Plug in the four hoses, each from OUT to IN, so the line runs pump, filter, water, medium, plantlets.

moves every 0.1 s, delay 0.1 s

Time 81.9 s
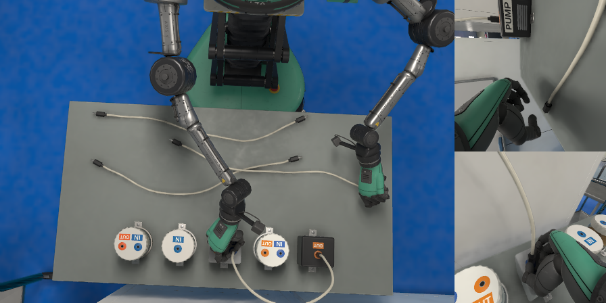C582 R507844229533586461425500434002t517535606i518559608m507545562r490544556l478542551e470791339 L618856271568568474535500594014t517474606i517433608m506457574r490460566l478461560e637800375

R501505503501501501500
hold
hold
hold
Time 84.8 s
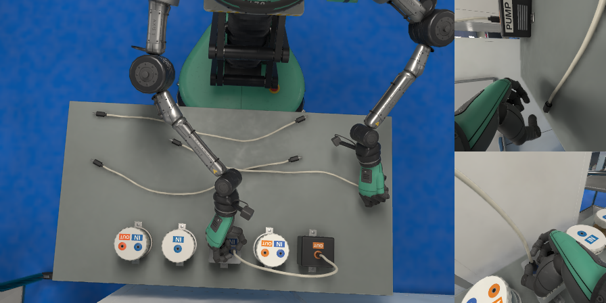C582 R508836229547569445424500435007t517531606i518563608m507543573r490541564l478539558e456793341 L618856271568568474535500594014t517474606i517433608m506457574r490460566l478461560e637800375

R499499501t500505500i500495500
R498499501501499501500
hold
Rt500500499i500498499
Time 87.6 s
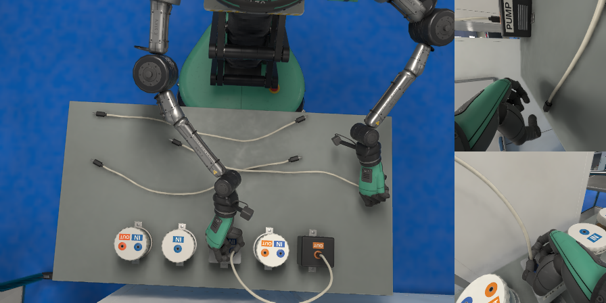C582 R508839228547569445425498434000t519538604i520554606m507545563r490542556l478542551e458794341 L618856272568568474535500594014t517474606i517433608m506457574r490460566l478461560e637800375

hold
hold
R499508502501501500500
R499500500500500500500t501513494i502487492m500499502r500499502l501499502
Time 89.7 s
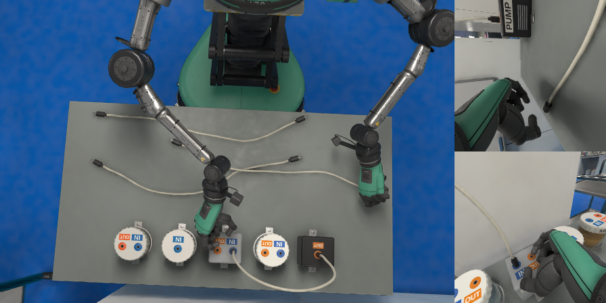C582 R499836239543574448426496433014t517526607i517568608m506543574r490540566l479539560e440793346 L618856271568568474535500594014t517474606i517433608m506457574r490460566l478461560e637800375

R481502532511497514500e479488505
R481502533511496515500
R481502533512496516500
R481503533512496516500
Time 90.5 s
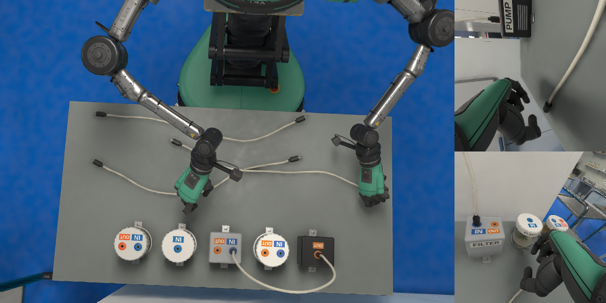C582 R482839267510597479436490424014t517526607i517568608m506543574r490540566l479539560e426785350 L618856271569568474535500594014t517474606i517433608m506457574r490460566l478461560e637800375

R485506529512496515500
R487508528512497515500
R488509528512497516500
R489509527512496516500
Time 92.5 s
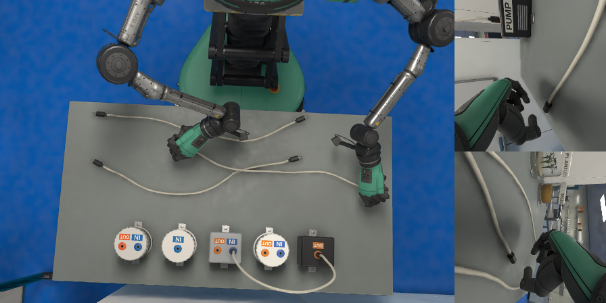C582 R464856309434569530458499409014t517526607i517568608m506543574r490540566l479539560e435786345 L618857272569568474535500594014t517474606i517433608m506457574r490460566l478461560e637800375

R500516501e508499496 L501515501
R499520501e509503497 L501518501
R500519501 L500518501
R500514500 L499513500
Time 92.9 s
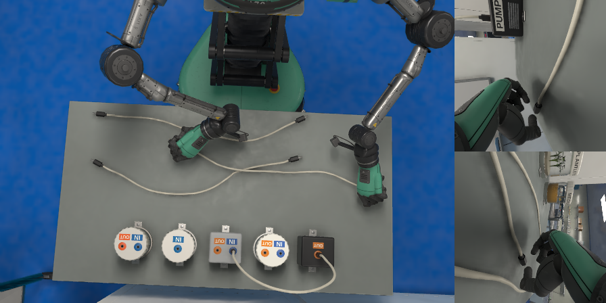C582 R464863310434568530458499409014t517526607i517568608m506543574r490540566l479539560e438787344 L618863272568568474535500594014t517474606i517433608m506457574r490460566l478461560e635802375

R500511500 L500511501500499499500
R500508500 L500507500
L500504500500500500500
L500501500
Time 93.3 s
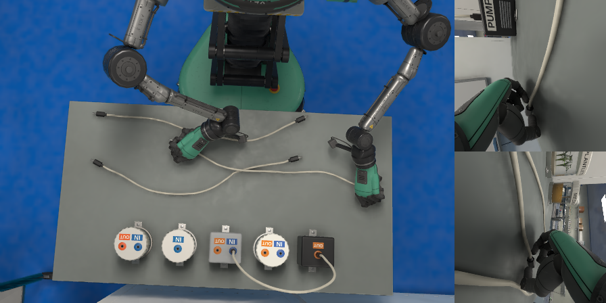C582 R464867310434568530458499409014t516526607i517568608m506543574r490540566l479539560e439789344 L618867272569568475534500594014t517473606i517433608m506457574r490460566l478461560e634804375

Rt501500500
Rt501503500i500497500 Lt500498500i500503500
Rt501505500i500495500 Lt501496500i501505500
Ri501495500
Ri501495500 Lt501497500i501505500
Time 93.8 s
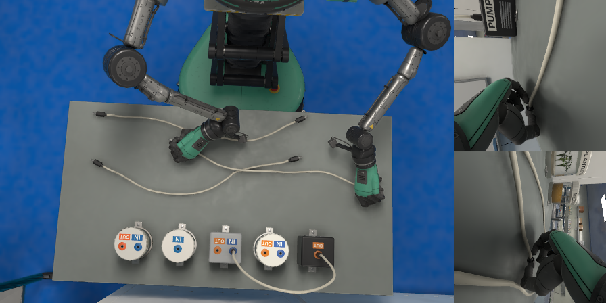C582 R464867310434569530458499409009t517530606i518565608m506543574r490540566l479539560e439789344 L618867272569568475535500594009t517470606i518436608m506457574r490460566l478461560e634804375

Ri501495500 Lt500498500i500505500
Rt501502500i501495500 Lt500498500i500505500
Rt501502500i501495500 Lt500498500i500505500
Rt500503500i500495500 Lt501500500i500501500
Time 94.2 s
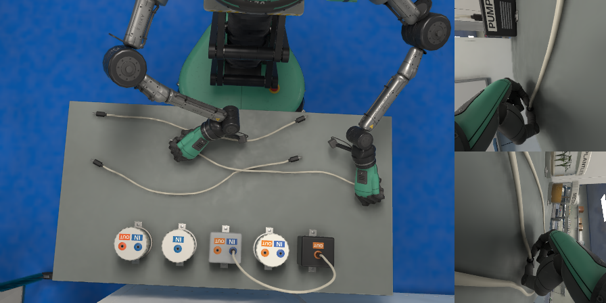C582 R464867309434569530458499409005t517532607i518561608m506543574r490540566l479539560e439788344 L618867272569568474535500594005t517468606i518440608m506457574r490460566l478461560e634804375

Rt500502498i500496498r500500499 Lt501493497i502508496m500500498r500500498l500500499
Rt502511494i502489494m500500497r500500497l500500498 Lt502484491i503515490m500500497r500500497l501500497
Rt503519489i504482488 Lt503478487i505520486m500500497r500500497
R500502501t503521487i504480487m500500497r500500497l501500497 Li503519487m500500497r500500497l501499497
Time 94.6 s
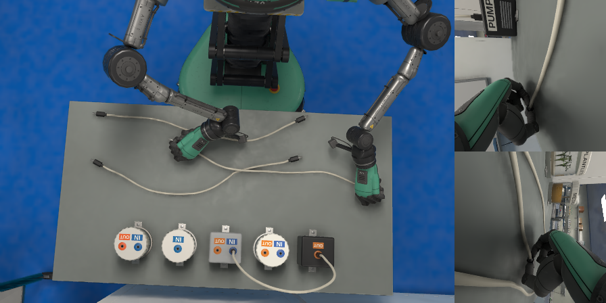C582 R464867310434569530458499409003t517533606i518558607m506543572r490540564l479539558e439789344 L618867272569568475535500594002t518467606i520442607m506457572r490460563l479461557e634804375

Rt503523487i504480487m500500497r500500497 Lt503478487i503520487m500500497r500500497
Rm500500497r500500497l501501497 Lm500500497r500500497l500500498
Rt503523486m500500497r500500497 Li504521486m500500497r500500497l500500498
Ri504479486m500500497r500500497l500500498 Lm500500497l500500498
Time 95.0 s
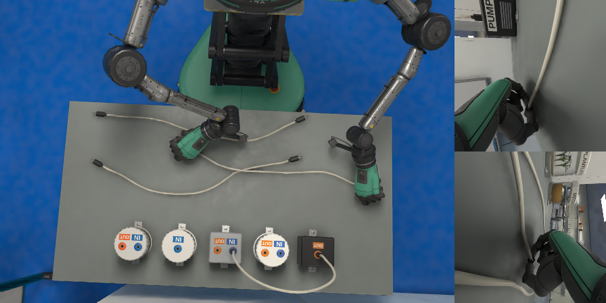C582 R464867310434569530458499409002t517534606i519559607m506543568r490540561l479540555e439789344 L618867272569568475535500594002t517466606i519441607m506457568r490460560l479460554e634804375

Rm500500497r500501497l500500498 Lt503478486m500500497r500499497l500499498
L501500500
R500497500499501499500m500500497r500501498l500501498 L500495500500499502500m500499498r500499498l500499498
R500491499498502497500 L499488500500497505500
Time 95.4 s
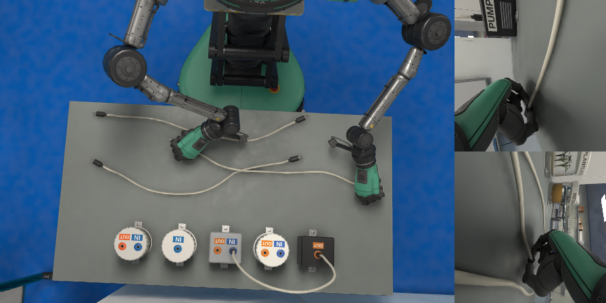C582 R465866310434569530457499410002t517534607i519559608m506543565r490541558l479540552e439788344 L618866272568569475534500594002t517466607i519442608m506456565r490459557l478459552e634804375

R500482495495503494500t503521486i504480486m500501498r500501499 L498479499500494509500t502482488i503518488m500499498r500499499
R501475491493505492500t503517490i503484490r500501498l500501499 L497473498500491513500t502486491i502514492m500499498r500499498l500499498
R500474485492506490500t502512493i502488493m500501498l500501498 L497473496500490515500t501490494i501510495m500499498
R500477480491506489500t502510494i502490494m500501499r499501499l500501499e486486503 L497476495500490516500r499499499l500499499
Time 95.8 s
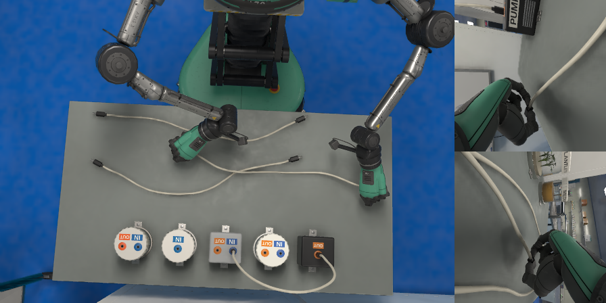C582 R465858306445579527451496413002t517534607i518558608m506544562r490542556l478541551e433784346 L617857271558579482523505597002t517466606i520442608m506455562r490458555l478458550e636801375

R499479478491506488500i502490494r499502500e487486504 L497478494501490516500t502491495i500510494l500500501
R499479479491506488500 L497478494501490516500
R499478479490506488500 L497477495500490515500
R499479479490506488500 L497479496500490515500
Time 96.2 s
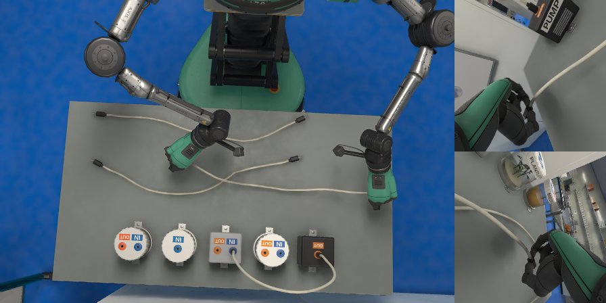C582 R466849296462590519443493418003t518534607i519558608m506545562r490543556l478542550e428779348 L615848269540591490506509599002t519466606i518442608m506455562r489457555l478458551e636798373

R499479479490506488500 L498479495500490516500
R498479479491506489500 L497479493500490516500e501494495
R499479479491505489500 L496479493500490515500
R500480479490505488500 L495480492500490515500
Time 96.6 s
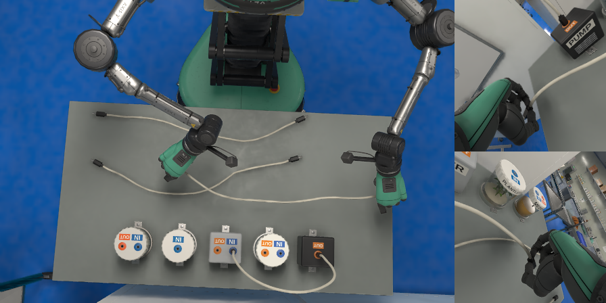C582 R466841287479597509435493424003t518534607i519558608m506545562r490543556l478542550e424777350 L612839267519598494490508599002t519466606i518442608m506455562r489457555l478458551e636796371

R500481479490506488500 L494481491500491516500
R500482478491506488500e495494503 L493481490500491516500
R501482478491506488500 L491482489501490515500
R503482477490506488500 L489484488501490515500
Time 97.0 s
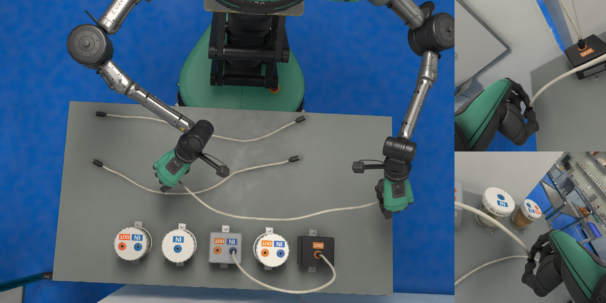C582 R466833277497600496428495431003t518534607i519558608m506545562r490543556l478542550e421775351 L608831263497600495474504597002t519466606i518442608m506455562r489457555l478458551e634797367

R504485478490506488500 L487484485500490516500
R504485477490506488500 L485485483500490516500
R505485477490506489500 L483486481500490515500
R507486477491506489500 L480487479500490515500
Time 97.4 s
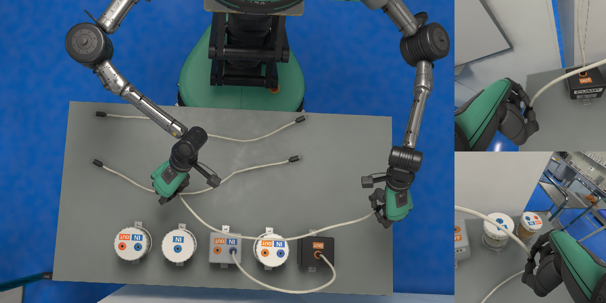C582 R469826266513597481421499438003t518534607i519558608m506545562r490543556l478542550e422775351 L601825255474596493460496592002t519466606i518442608m506455562r489457555l478458551e628798361

R508488476491506488500 L478488478499490515500
R508489475490506488500e505500496 L476489477499490515500
R509491476489505489500t501512494i502489494m500500501 L473491476499491515500
R511492476489505489500t501511494 L468493476498491515500
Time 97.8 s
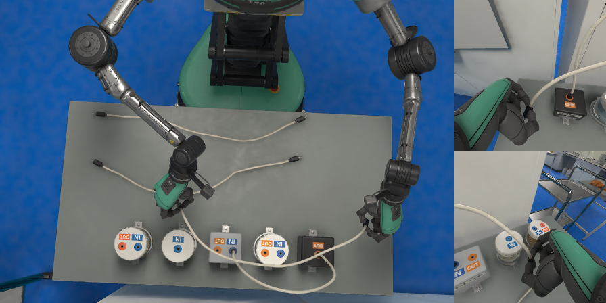C582 R473821255527590466417504445003t518534606i520558608m506545562r490543556l478542550e424776349 L590820245455588488450486585002t519466606i518442608m506455562r489457555l478458551e619800352

R513496475489505489500t501513493i501488493 L462496476495492513500
R516499474487504491500t502511494i500489494 L456500477492493511500
R519505475486504492500t502514492i501487492 L451506481490496508500t500490495i502511494m500500501e477510493
R523511476485503494500t502516490i503485490 L450511484489498505500t500487493i503513492e477511495
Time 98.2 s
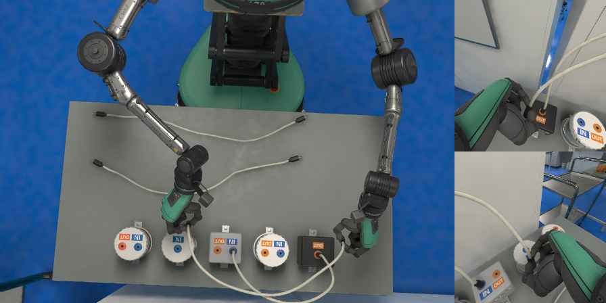C582 R480821244536578450414507449003t518534606i521558608m506545563r490543556l478542550e430780346 L572820235442578475444485582002t519466606i518442608m506455562r489457555l478458551e608803347

R527519477485502497500t502518489i501483489 L449514487488499502500t500485492i503515491e476513497
R529524479485501499500t503520487i502481486 L450515488488499501500t501483490i504517489
R527525482485500500500t504522486i504479485 L453514489488500501500t501481489i504518487
R523522485487500500500t503522485 L458512491489500501500t502479487i504520485
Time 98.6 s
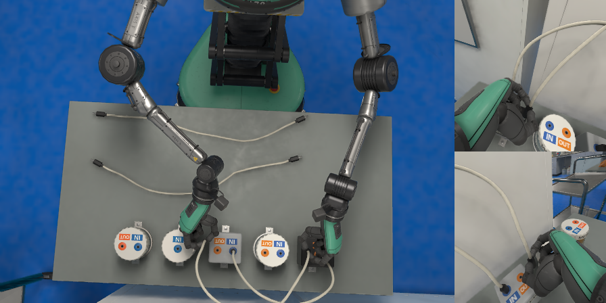C582 R491829234537565434413499450003t518534607i519558608m506545563r490543556l478542550e442788343 L551826229441571462444498583002t518465605i518442608m506455563r489457555l478458551e597808345

R517516489491500500500 L469509494492500500500i505520485
R511510494494500501500t502523484i505480485e515505497 L481505496495500500500t502481489i504519486
R505504498t501521486i504481487 L492502498t501486493i503516490m500500499l501500499
Rt500517489i503485490m500500499r500500499 Lt500490495i502512493m500500498r500499499
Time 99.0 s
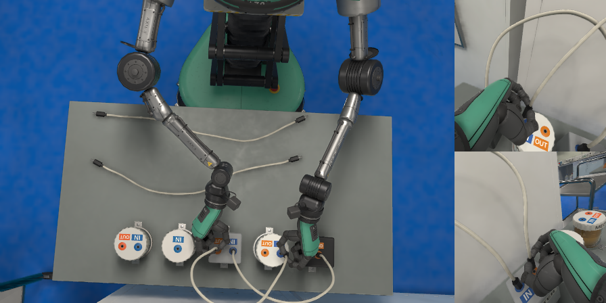C582 R497834230537559428414493450003t519534607i518558608m506545563r490543556l478542550e449791342 L541829226441568457444504583001t518465605i519442608m506455562r489457555l478458550e591810345

Rt499513492i502489493m500501498r500501498l500501499 Lt500492496i502510494m500500499
Rt499510493i501490494r500501499 Lr500499500
Rt500511494m501500500l500500501 Lm500500501l500500501
Rm500499501r500500501
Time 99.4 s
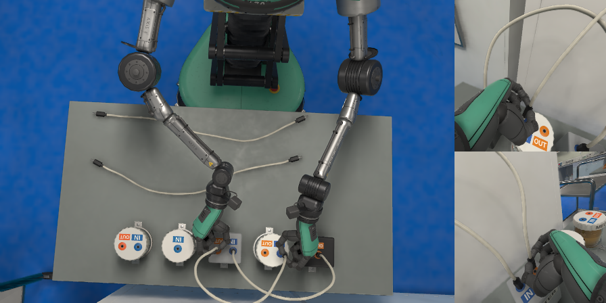C582 R497834230537559428414493450003t518534607i518558608m506546561r490544555l478543550e449791342 L541829226441568456444504583002t518465605i519442608m506455561r490456555l478458550e591810345

hold
hold
hold
hold
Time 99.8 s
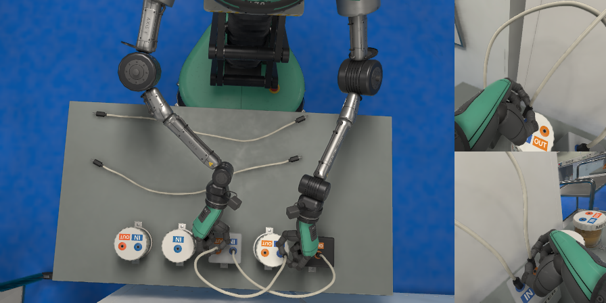C582 R497834230537559428414493450003t518534607i518558608m506545562r490544556l478542551e449791342 L541829226441568457444504583002t518465605i519442608m506455562r490456555l478458551e591810345

hold
hold
R500501500501500501500 L499500501499500501500
R500502498503500501500 L499502501497500503500
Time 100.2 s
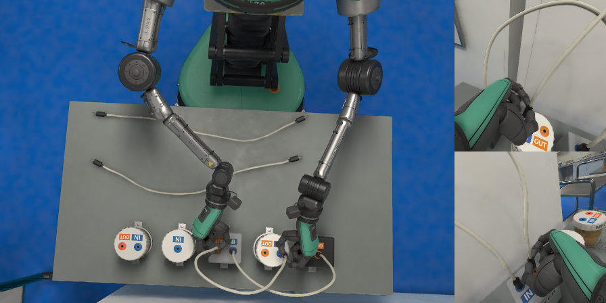C582 R496834230537559428414493450003t518534607i518558608m506545562r490544556l478542551e449791341 L541829226440567456444504583002t518465605i519442608m506455562r490456555l478458551e591810345

R500502497505500502500 L498505502494500506500
R501502497507500503500 L498507502492501508500
R501503497506501503500 L498506502493501507500
R501502498504500502500 L498503501495500505500
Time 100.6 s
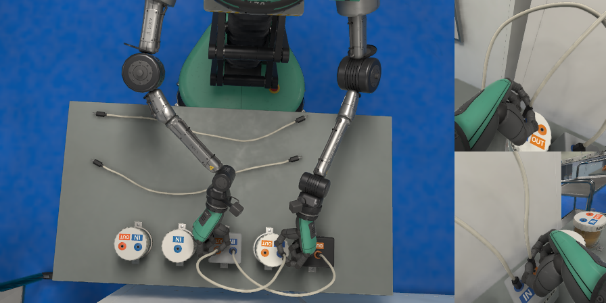C582 R497836229534566433413494450003t518534607i518558608m506545562r490544556l478542551e452790340 L540831227434557451444507583002t518465605i519442608m506455562r490456555l478458551e591814349

R500500499502500501500
R500499500501500500500 L499500501499500501500
hold
hold
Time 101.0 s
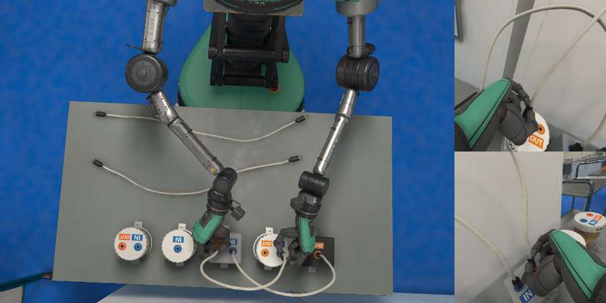C582 R497836228534568435414495450003t518534607i518558608m506545562r490544556l478542551e453789340 L540831227433554450444507583002t518465605i519442608m506455562r490456555l478458551e591815350

hold
L500501499
R499501501 L500501499499500501500
R499503501 L500502500
R500504500 L500504500
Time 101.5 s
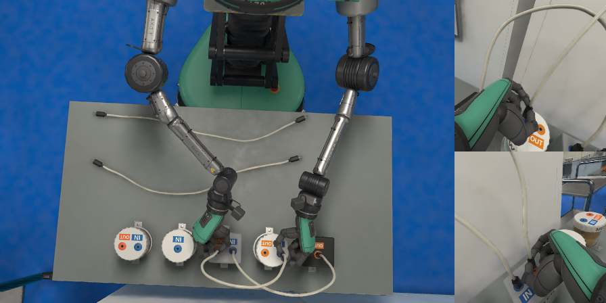C582 R496837229534568435414495450003t518534607i518558608m506545562r490544556l478542551e453790340 L540832226432553449444508583002t518465605i519442608m506455562r490456555l478458551e591816350

R501504500 L500505500
R500505501 L500506501
R499507501 L500507501501500499500
R499508501 L500507501502500497500
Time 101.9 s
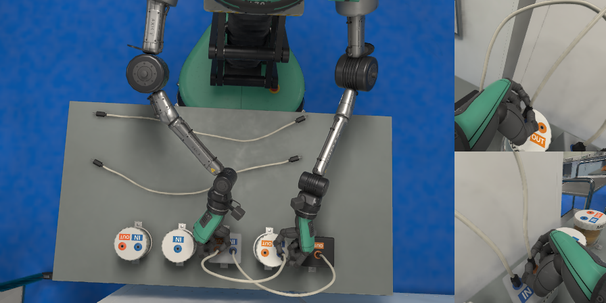C582 R497838229534568435414495450003t518534607i518558608m506545562r490544556l478542551e454791340 L540834227432553449444508583002t518465605i519442608m506455562r490456555l478458551e590816350

R500509501t500513493i503488493r500499500 L500509501504500493500t501490496i503513492r500501500
R501510500501500500500t499515491i503486491 L501510500506499491500t501488494i503515490
R500509499t500517490i502484490 L500510500505499493500t501485493i504517489
Rt501519489i499483489 L500507500t501483491i504518487
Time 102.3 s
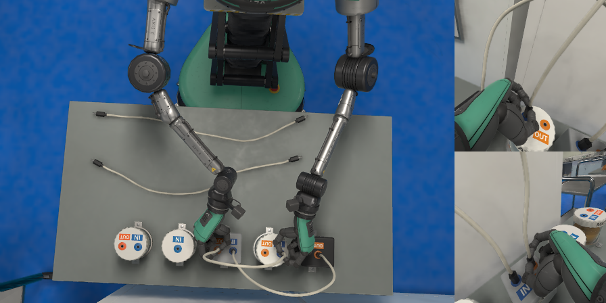C582 R497840229534568435414495450003t517534606i520558608m506545562r490543556l478542551e454791340 L540835227438562452444509583002t519465605i518442608m506455562r490457556l478458551e589814348

Rt502521487i503480486 Lt501481489i505520485e503498499
Rt502522486i504479484 Lt501480488i505521484
Lt501480489
hold
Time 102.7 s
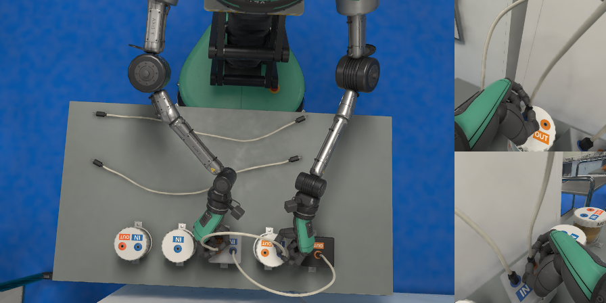C582 R497840229534568435414495450002t517534606i519558608m506545562r490543556l478542551e454792341 L540835227438562452444509583002t519465605i519442607m506455562r490457556l478458551e590814348

hold
hold
hold
hold
